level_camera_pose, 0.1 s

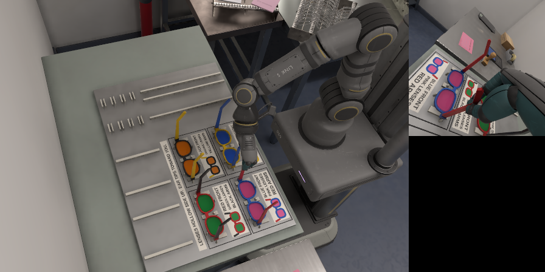R 196 963 503, -1 100 -1, 10 -1 -99, 0, tips 11 31 104, 15 41 105, 6 38 53. Base. Camera 1088, 7 85 52, 100 -9 0
R549741376499600499510499401000t500500500i500500500m500500500 B500500500

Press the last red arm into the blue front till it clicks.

R549741376500600500510500401000t505523489i504477486
